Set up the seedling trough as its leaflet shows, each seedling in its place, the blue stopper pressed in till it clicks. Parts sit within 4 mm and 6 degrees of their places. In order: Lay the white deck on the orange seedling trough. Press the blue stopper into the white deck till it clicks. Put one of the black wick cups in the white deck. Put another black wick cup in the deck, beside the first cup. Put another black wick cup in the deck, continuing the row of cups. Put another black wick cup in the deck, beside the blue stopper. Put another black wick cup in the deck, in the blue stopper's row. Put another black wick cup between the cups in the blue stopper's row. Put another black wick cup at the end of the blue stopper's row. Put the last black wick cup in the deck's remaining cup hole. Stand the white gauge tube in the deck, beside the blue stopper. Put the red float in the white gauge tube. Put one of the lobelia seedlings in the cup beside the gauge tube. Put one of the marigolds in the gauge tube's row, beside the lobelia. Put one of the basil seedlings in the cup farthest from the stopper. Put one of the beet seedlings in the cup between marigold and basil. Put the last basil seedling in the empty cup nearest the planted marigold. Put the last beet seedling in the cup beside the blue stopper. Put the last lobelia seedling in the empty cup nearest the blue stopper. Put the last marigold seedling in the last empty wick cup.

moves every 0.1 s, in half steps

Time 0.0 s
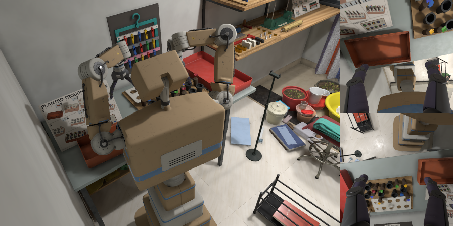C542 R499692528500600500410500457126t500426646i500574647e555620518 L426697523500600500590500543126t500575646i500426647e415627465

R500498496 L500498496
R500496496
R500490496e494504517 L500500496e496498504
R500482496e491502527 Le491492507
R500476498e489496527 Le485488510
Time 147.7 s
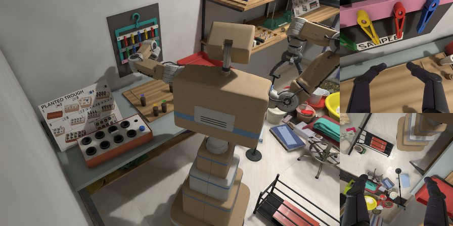C542 R642684525500600500410500544126t500426646i500574647e664617475 L453740664480579558594500533045t500531646i500470647e442682575

L591508554500524500500
L594508552500522500500
L594508548498522500500
L596508546498522498500
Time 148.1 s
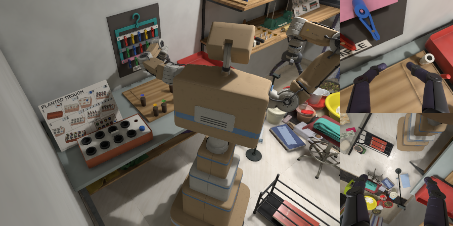C542 R642684525500600500410500544126t500426646i500574647e664617475 L473743676490580559599500517045t500531646i500470647e456686585

L598508545496522498500e590492544
L596508544496520500500e604478545
L578506535498516500500e599472535
L561504525498512500500e595474525
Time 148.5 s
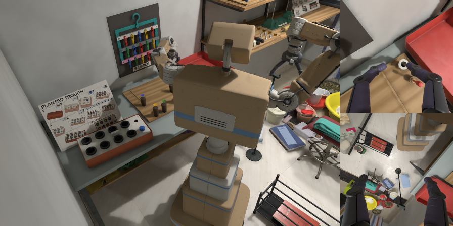C542 R642684525500600500410500544126t500426646i500574647e664616475 L493746686499582557600500502045t500531646i500469647e476682594

L532506513e570486514
L510510503e537500504
L500510496e512504499
L499506494
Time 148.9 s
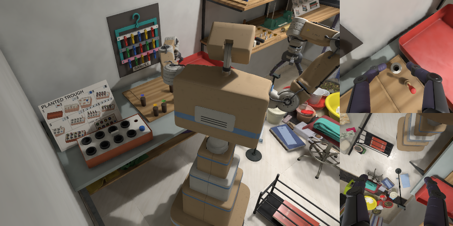C542 R642684525500600500410500544126t500426646i500574647e664617474 L497749688500582557600500500045t500531646i500469647e484681596

hold
hold
hold
hold
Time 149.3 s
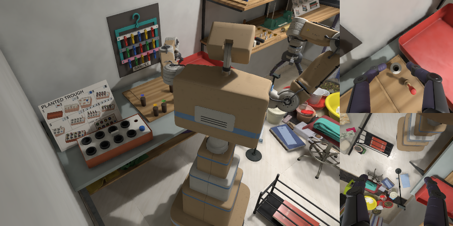C542 R642684525500600500410500544126t500426646i500574647e664617475 L497749688500582557600500500045t500531646i500469647e485681596

hold
hold
L499512492
L497528490500502500500
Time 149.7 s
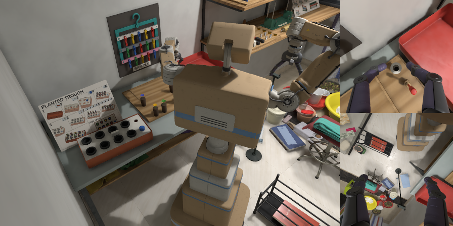C542 R642684525500600500410500544126t500426646i500574647e664616475 L497750688500582557600500500045t500531646i500469647e484682596

L497536490
L499532492t500494500i500505500e514512496
L499524492
L499514494t500494500i500505500
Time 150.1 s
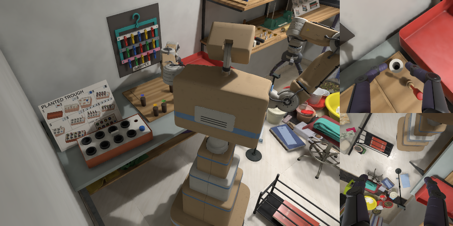C542 R642684525500600500410500544126t500426646i500574647e664617475 L497757688501583556600500499040t500528646i500471647e486685595

L499506494t500494500i500505500
Lt500494500i500505500
Lt500494500i500505500
Lt500499500i500501500
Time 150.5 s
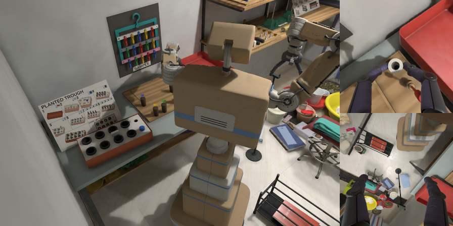C542 R642684525500600500410500544126t500426646i500574647e664617475 L496759688501583557600500499028t500521647i500476647e487685595

Lt500494498i500509497
Lt500489495i500518493
L501490494t500484494i500524491
L501480494t500485494i500522491
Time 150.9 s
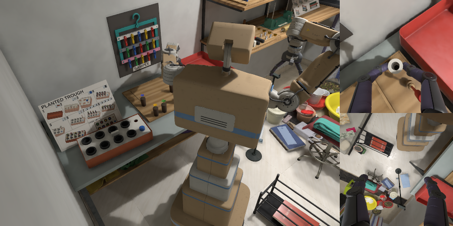C542 R642684525500600500410500544126t500426646i500574647e664617475 L496759688501582557600500499025t500519646i500478646e487685595

L501460494i500523491
L499436492e478460502
L478432482500496500500i500522492e451458497
L441454462500488500500e416470485
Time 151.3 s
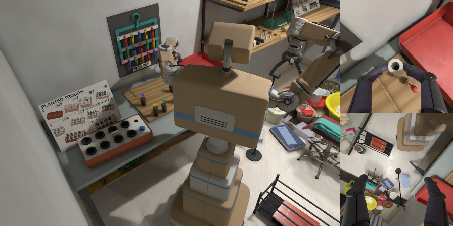C542 R642684525500600500410500544126t500426646i500574647e664617475 L495748687500582557600500500024t500519646i500478646e479678595

L414474447500482500500
L403482443500480500500
L403484443500478500500
L407484442500476498500
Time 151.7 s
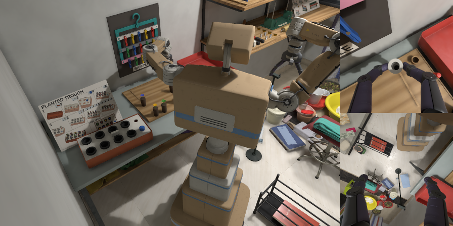C542 R641684525500600500410500544126t500426646i500574647e664617475 L476744676492582557599500514024t500519646i500478646e458676588

L409484440498474498500
L410486436498474500500
L410486434500472502500
L412486432500472500500
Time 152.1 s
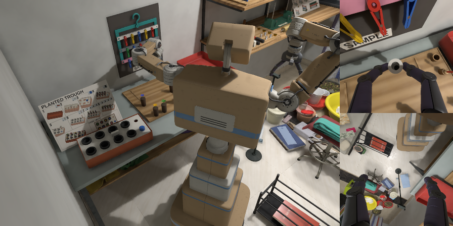C542 R642684525500600500410500544126t500426646i500574647e664617475 L456742663481582554594500533024t500519646i500478646e444674578

L415488427498470500500
L419488423498470500500
L424488418498468500500
L430490415500468500500
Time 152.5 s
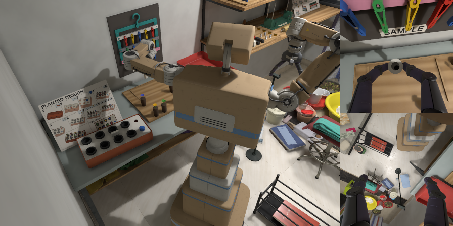C542 R642684525500600500410500544126t500426646i500574647e664617475 L438740647470582549585499553024t500519646i500478646e433673566

L436492413500468500500
L439494408498468500500
L447494403498468500500
L452496399498468500500e480486452
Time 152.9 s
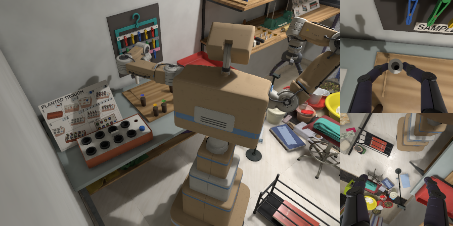C542 R642684525500600500410500544126t500426646i500574647e664617475 L425739627460582541570499571024t500519646i500478646e427672554

L458496396498468500500e483468456
L464494395498466500500e490450461
L472492394498464500500e494444466
L480494394498464500500e501444474
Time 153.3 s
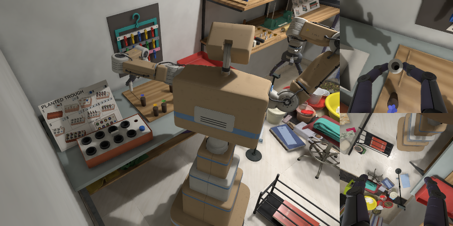C542 R642684525500600500410500544126t500426646i500574647e664617475 L417738605451582530551499586024t500519646i500478646e423663544

L486494393498462500500e506442481
L493496400498462500500e511448495
L499498403498460500500e515450504
L504498411498460500500e515456510
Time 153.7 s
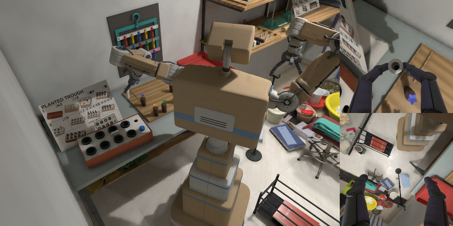C542 R642684525500600500410500544126t500426646i500574647e664617475 L415738586445582517529499596024t500519646i500479646e425651541

L509498418498460498500e518462516
L514498424500460498500e521466522
L516498432500462500500e523470528
L517498440498460500500e526472533
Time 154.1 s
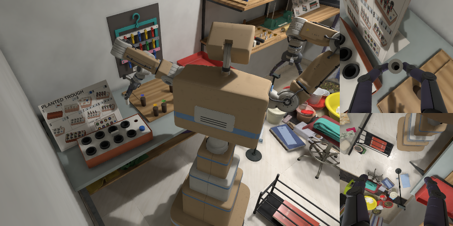C542 R642684525500600500410500544126t500426646i500574647e664617475 L417738567442582500498499600024t500519646i500479646e430643545

L518500448498460498500e526474533
L517498454498460498500e528472531
L515498458498462498500e529474529
L516498460500462500500e531474527
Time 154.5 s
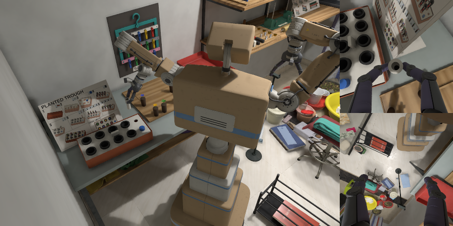C542 R642684525500600500410500544126t500426646i500574647e664617475 L420738557445582482469500595024t500519646i500479646e435637552

L518498462500460500500e533474526
L518498466500462498500e529476521
L516498468500462498500e517486510
L516498468500460500500
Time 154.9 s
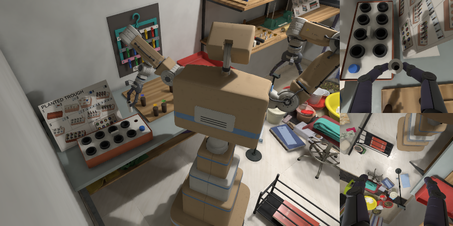C542 R642684525500600500410500544126t500426646i500574647e664617475 L424738550451582470447500585024t500519646i500479646e441633556

L516498468500460500500
L515496468500462498500
L515498468500462498500
L515498468500462500500
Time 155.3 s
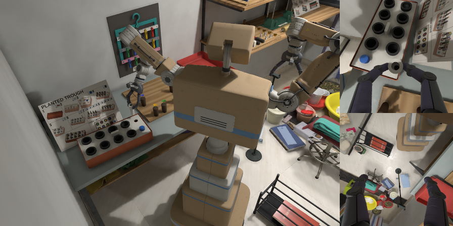C542 R642684525500600500410500544126t500426646i500574647e664617475 L428738543464582456423500563024t500519646i500479646e440632554

L517498470500462500500
L517498470500460500500
L515498472500464500500
L510500479500474500500
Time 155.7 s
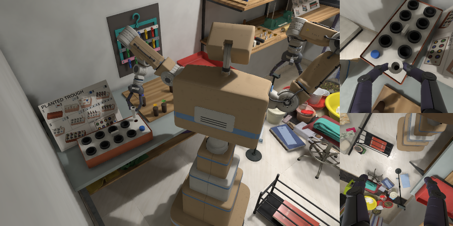C542 R642684525500600500410500544126t500426646i500574647e664617475 L431739537477582448408500540024t500519646i500479646e439632551

L506506485500482500500
L503514492
L502514496
L500508498
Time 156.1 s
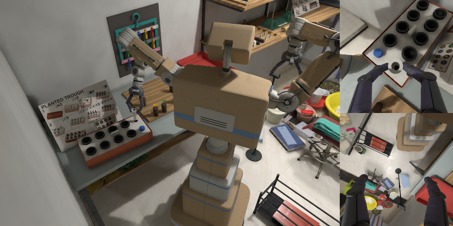C542 R642684525500600500410500544126t500426646i500574647e664617475 L432741535482582446405500532024t500519646i500479646e437634551

L500502498
hold
hold
hold
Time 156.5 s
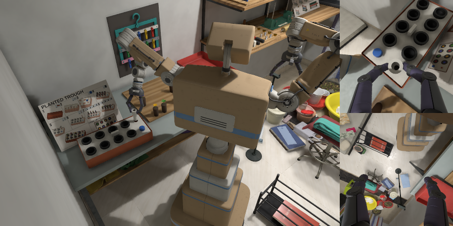C542 R642684525500600500410500544126t500426646i500574647e664617475 L432742535481582446405500532024t500519646i500479646e437635552

hold
hold
L502498496
hold
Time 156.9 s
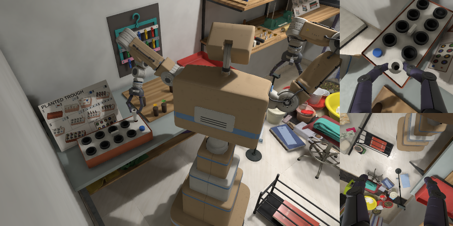C542 R642684525500600500410500544126t500426646i500574647e664617475 L432742535481582446405500532024t500519646i500479646e437635552

hold
hold
L494500499499500492500
L490502501496500482500
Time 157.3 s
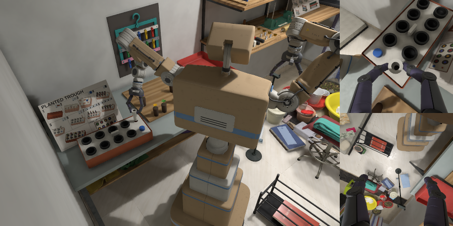C542 R642684525500600500410500544126t500426646i500574647e664617475 L432742535483582446405502532024t500519646i500479646e437635551

L488502501496500478500
L488504501494500479500
L484506504491500475500
L482506504491500471500
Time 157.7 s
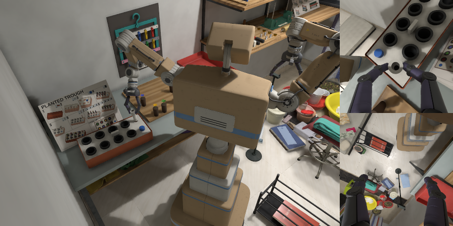C542 R642684525500600500410500544126t500426646i500574647e664617475 L429744536497581441407520532024t500519646i500479646e436637552

L488506501494500481500
L494504501
L496500498
L498498498502500502500
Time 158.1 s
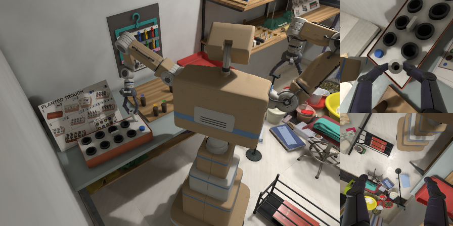C542 R642684525500600500410500544126t500426646i500574647e664617475 L427745537504579439409529531024t500519646i500479646e435640554

L507498495506500513500
L519496490509500529500
L523496489512500533500
L523500491512500531500
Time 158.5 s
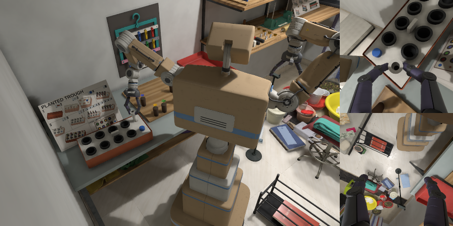C542 R642684525500600500410500544126t500426646i500574647e664617475 L430745536491582443406512532024t500519646i500479646e435637552

L515506492508500519500
L507508495503500510500
L504506498
hold
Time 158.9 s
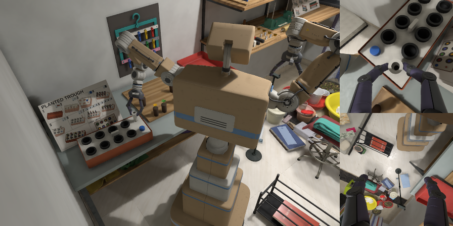C542 R641684525500600500410500544126t500426646i500574647e664617475 L431747535483583446405502532024t500519646i500479646e435639553

hold
L502496496
L502498496
L502510496
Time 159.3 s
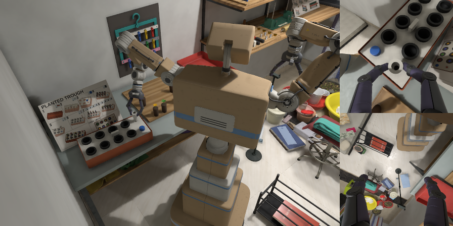C542 R642684525500600500410500544126t500426646i500574647e664617475 L432747535483583446405502532024t500519646i500479646e435639553

L500522498
L500532498
L500538498
L502530496
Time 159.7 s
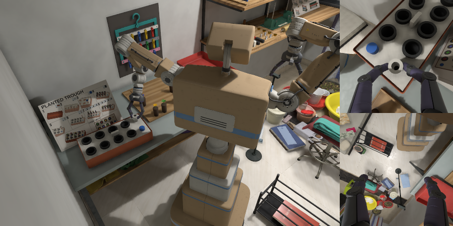C542 R642684525500600500410500544126t500426646i500574647e664617475 L432754535483583446405502532024t500519646i500479646e433646555

L502516498t500489496i500517494
L502506498t500496499i500506499
Lt500501500i500499500
Lt500503500i500497500
